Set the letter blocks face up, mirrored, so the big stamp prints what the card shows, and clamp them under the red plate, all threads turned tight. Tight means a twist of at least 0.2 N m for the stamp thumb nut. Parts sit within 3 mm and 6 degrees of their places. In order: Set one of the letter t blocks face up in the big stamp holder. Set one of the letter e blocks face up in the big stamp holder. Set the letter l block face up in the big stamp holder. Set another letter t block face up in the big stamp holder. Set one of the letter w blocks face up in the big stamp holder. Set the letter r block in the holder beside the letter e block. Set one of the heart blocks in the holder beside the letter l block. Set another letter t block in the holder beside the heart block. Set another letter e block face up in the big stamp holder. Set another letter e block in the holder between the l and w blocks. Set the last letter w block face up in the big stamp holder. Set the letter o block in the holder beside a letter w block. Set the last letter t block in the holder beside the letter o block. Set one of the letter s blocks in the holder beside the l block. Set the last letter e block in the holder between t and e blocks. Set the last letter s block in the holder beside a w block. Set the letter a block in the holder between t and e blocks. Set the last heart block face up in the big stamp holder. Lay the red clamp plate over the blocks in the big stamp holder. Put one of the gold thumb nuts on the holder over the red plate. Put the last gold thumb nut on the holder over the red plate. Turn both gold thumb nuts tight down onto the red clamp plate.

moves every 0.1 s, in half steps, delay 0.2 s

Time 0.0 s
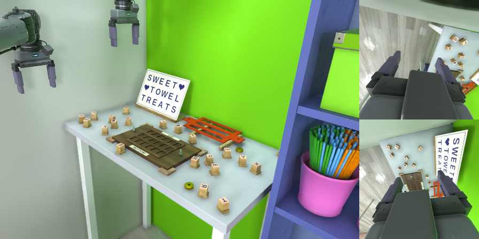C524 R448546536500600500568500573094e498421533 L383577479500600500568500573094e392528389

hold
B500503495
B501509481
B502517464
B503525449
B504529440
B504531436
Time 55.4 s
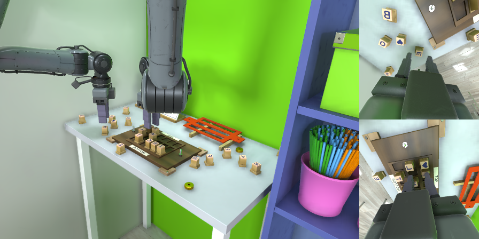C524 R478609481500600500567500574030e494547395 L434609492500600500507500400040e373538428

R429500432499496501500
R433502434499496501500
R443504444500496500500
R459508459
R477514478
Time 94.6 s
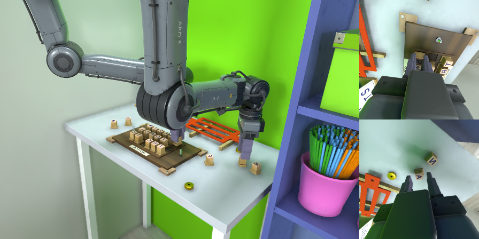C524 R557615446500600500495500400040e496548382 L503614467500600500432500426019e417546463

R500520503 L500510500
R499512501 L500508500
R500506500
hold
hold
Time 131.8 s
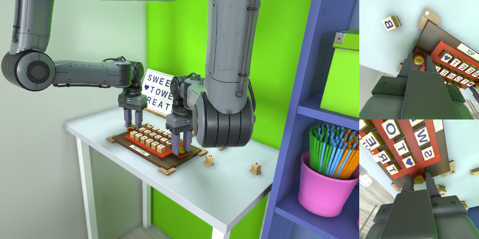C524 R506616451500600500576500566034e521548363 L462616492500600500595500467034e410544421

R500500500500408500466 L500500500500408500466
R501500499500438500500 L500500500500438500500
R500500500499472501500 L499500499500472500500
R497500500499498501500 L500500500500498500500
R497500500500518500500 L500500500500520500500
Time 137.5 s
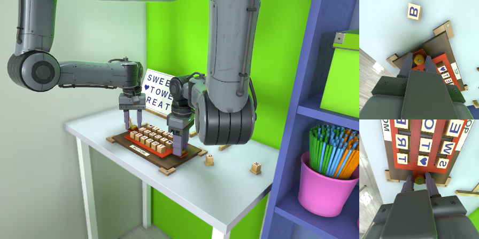C524 R506616451500600500533500594034e522548366 L461616492501600500598499519035e414545421

R499500501500498500500 L499500501500498500500
R499500499500518500500 L500500500500518500500
R499500499500550500500 L500500500500550500500
R499500499500580500500 L500500500500578500500
R500500500500600500500 L500500500500598500500
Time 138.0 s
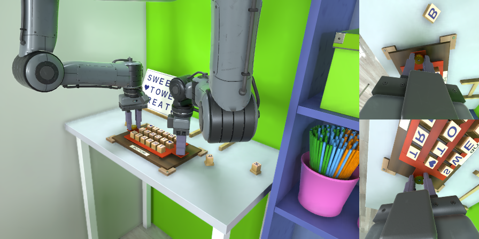C524 R506616451500600500510500599025e524548367 L462616492500600500591500540025e415545422

R500500500500610500500 L500500500500610500500
R499500499501616501500 L500500500500614500500
R499500499501618501500 L500500500500614500500
R499500499500616500500 L500500500500614500500
R499500499499616501500 L500500500500614500500
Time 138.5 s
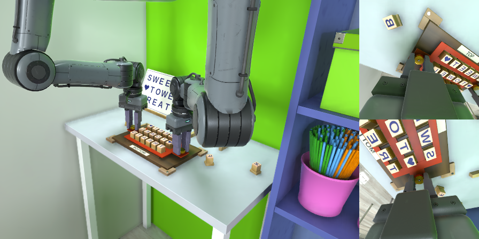C524 R506616451500600500579500561025e521548363 L462616492500600500592500461025e410544421

R499500499499616501500 L500500500500614500500
R497500500500616500500 L500500500500614500500
R497500500500616500500 L500500500500614500500
R499500501500616500500 L500500500500614500500
R499500501500616500500 L500500500500612500500
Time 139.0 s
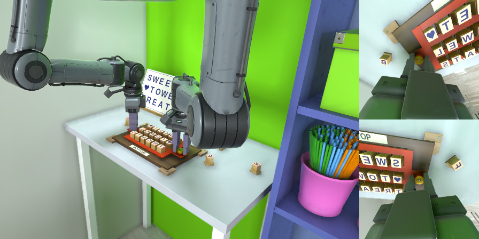C524 R506616451500600500586500449025e518548362 L462616492500600500497500400025e407544422

R499500501500616500500 L500500500500612500500
R499500501500616500500 L500500500500614500500
R497500503500616500500 L500500500500614500500
R497500503500616500500 L500500500500614500500
R497500503501616501500e469496520 L500500500500614500500e494502535
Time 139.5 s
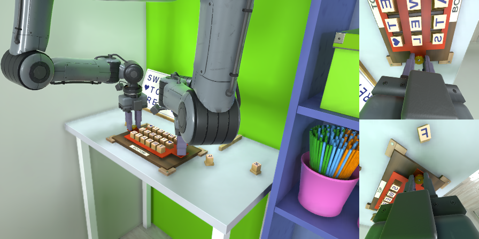C524 R506616451500600500494500400025e514548366 L462616492500600500410500456025e406545427

R497500503501610501500 L500500500500606500500
R497500503500596500510 L500500500500594500510
R497500503500562500500 L500500500500562500509
R499500501500530500500 L500500500500528500500
R499500501500512500500
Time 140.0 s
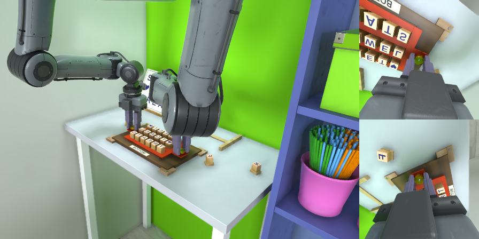C524 R506617450500600500412500453025e506547371 L461616492500600500415500553025e404546438

hold
hold
R500500500
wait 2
R500500500500492500500 L500500500500492500500
R500500500500480500500 L500500500500480500500
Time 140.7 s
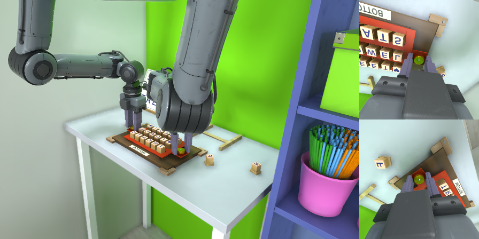C524 R506617451500600499406500465035e504547373 L461616492500600500423500563034e403546440

R500500500501452501500 L500500500500452500500
R500500500501422501500 L501500501500422500500
R501500499500400500500 L501502499500402500500
R503500500501390499500 L500500500500390500500
R500500500500388500500 L499498501501386501500
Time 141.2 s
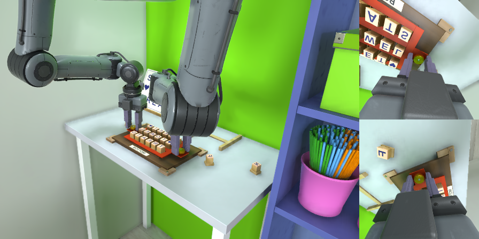C524 R506617451499600500424499434035e508547370 L461617492500600500405500532034e405546435

R499500499500386500500 L500500500501386501500
R501498501501386501500 L500500500500388500500
R500500500500386503500 L500500500500386500500
R500500500500388500500 L500500500500386500500
R499500501500388500500 L499500501501388501500
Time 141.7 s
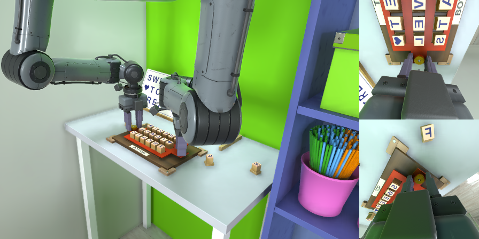C524 R506617451500600500522500402035e516548364 L462617492500600500426500432034e407545426

R499500501500386500500 L500500500501386501500
R500500500501386501500 L499500501501386501500
R501500499501386501500 L500500500500386500500
R500500500500386500500 L500500500500388500500
R499500501500386500500 L500500500500388500500
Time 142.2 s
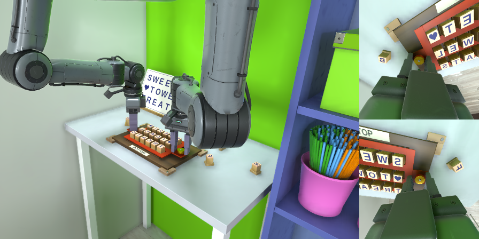C524 R506617451500600500597500474035e519548362 L461617492500600500526500403034e407544422

R499500501500386500500 L501500501500386500500
R500500500500388500500 L500500500501386501500
R500500500500388500500 L500500500501388501500e520504506
R499500501500394500500 L499500501500394500500
R500500500500408500465 L503500500500406500466
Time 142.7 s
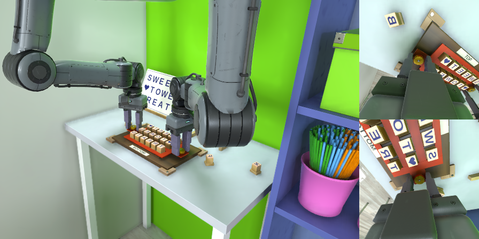C524 R506617451500600500568500573035e522548364 L462617492500600500598500478034e411544421

R500500500499440501500 L500500500500440500500
R500500500499472501500 L499500501500474500500
R499500499500498500500 L499500501499498501500
R499500499500518500500 L500500500500518500500
R500500500500550500500 L500500500500550500500
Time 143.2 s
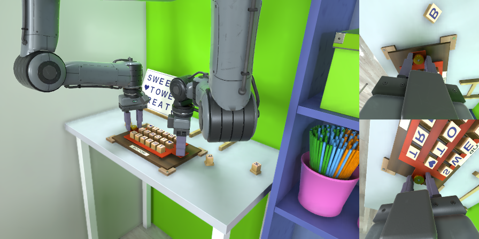C524 R506617451499600500505500600035e524548368 L462617492501600500589500546029e417545421

R500500500500580500500 L500500500500580500500
R500500500500600500500 L500500500500600500500
R500500500500610500500 L500500500500610500500
R500500500500614500500 L500500500500612500500
R500500500500616500500 L500500500500612500500
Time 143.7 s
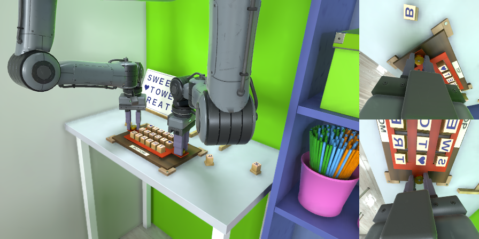C524 R506617451500600500556500583024e522548365 L462617492500600500600500492025e412545421

R500500500500616500500 L500500500500614500500
R499500499500616500500 L500500500500614500500
R499500499500616500500 L500500500500612500500
R499500499500616500500 L500500500500614500500
R497500500500616500500 L500500500500614500500
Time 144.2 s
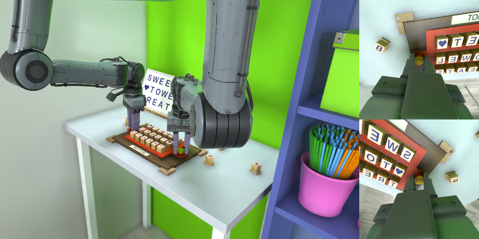C524 R506617451500600500600500500024e519548362 L462617492500600500549500413025e408544421

R499500501500616500500 L500500500500614500500
R499500501500614500500 L500500500500614500500
R499500501501616501500 L500500500500614500500
R499500501501616501500 L500500500500614500500
R499500501500616500500 L500500500500614500500
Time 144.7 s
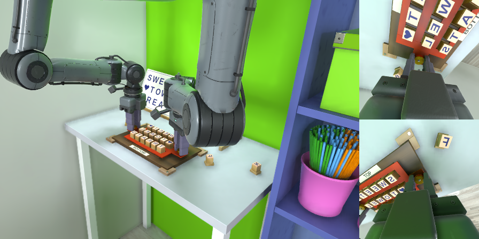C524 R506617451500600500547500412024e516548364 L462617492500600500446500416025e406544425

R499500501500616500500e474498519 L499500501500614500500e499504528
R497500503501614501500 L500500503500612500500
R499500501500608500500 L501500501500604500500
R497500503500596500510 L501500501500592500510
R499500501500564500500 L499500501500562500509
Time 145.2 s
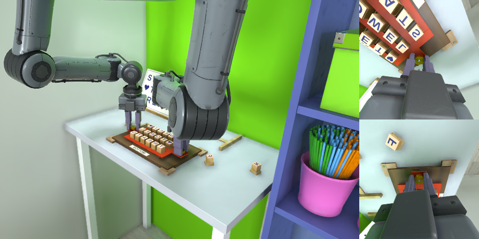C524 R506617451500600500435500424024e509548369 L461617492500600500402500520025e405545433

R499500501500530500500 L500500500500528500500
L500500500500510500500
hold
hold
hold
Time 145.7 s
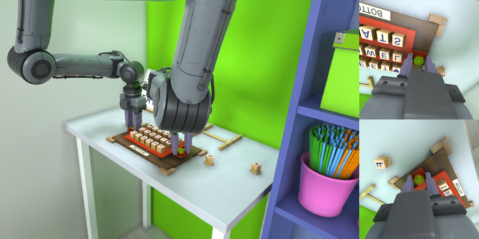C524 R506617451500600500406500465034e503546373 L461617492500600500423500564034e402545441

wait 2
R500500500500494500500 L500500500500492500500
R500500500500480500500 L500500500500478500500
R500500500500450500500e526506484 L500500500500450500500
R500500500500422500500 L500500500500422500500
R501500499500402500500 L503500497500402500500
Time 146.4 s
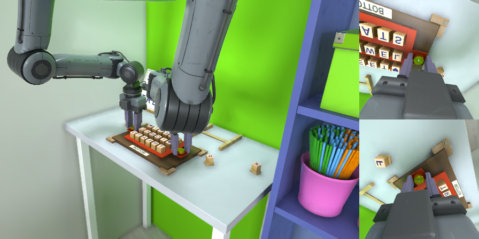C524 R506617451500600500408500461034e504546372 L461617492500600500420500560034e402545440

R500500500501390501500 L501500499500392500500
R499500501501386501500 L499500501500386500500
R500500500500388500500 L499498501500386500500
R501500501500388500500 L500498500500386500500
R500500500500386500500 L500500500501388501500
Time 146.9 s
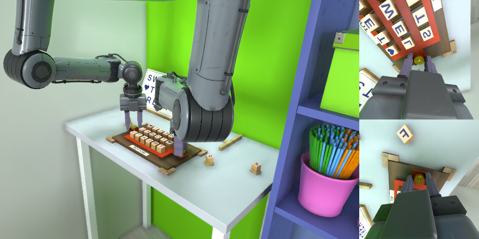C524 R506617451500600500479500402034e513548366 L462617492500600500405500470034e406545429

R497500500499386501500 L500500500501388501500
R500500500499386501500 L500500500500386500500
R501498501501388501500 L500500500500386500500
R500500500501388501500 L500500500501388501500
R499502499500386500500 L499500501501388501500
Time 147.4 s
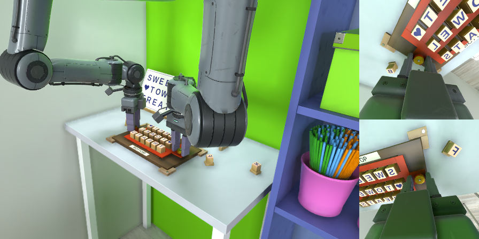C524 R506617451500600499577499436034e518548363 L461617492500600500483500401034e408544423

R499500501500386500500 L499500501500386500500
R501500501500386500500 L501498501500386500500
R500500500500386500500 L503500500500386500500
R500500500499386501500 L499500501500386500500
R500500500499388501500 L499500499500388500500
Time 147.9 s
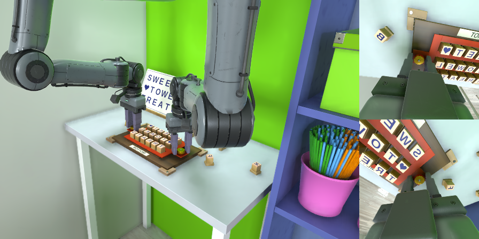C524 R506617451500600500593500538034e521548363 L462617492500600500579500439034e409544421

R499500501500394500500 L500500500501394501500e522506509
R499500499500406500466 L501500501501406501466
R501500499500440500500 L500500500500440500500
R500500500500474500500 L500500500499474501500
R497500500499498501500 L497500500499498501500
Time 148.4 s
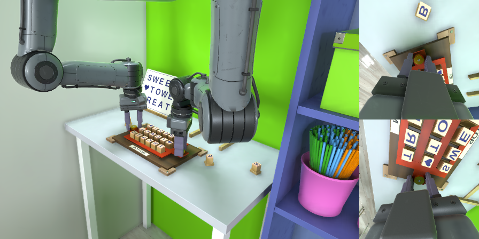C524 R506617451500600500516500599034e524548367 L462617492500600500594500535034e415545421

R499500501500518500500 L499500501500518500500
R500500500500550500500 L499500501500548500500
R500500500500580500500 L499500501500580500500
R500500500500600500500 L499500501500600500500
R500500500500610500500 L499500501500610500500
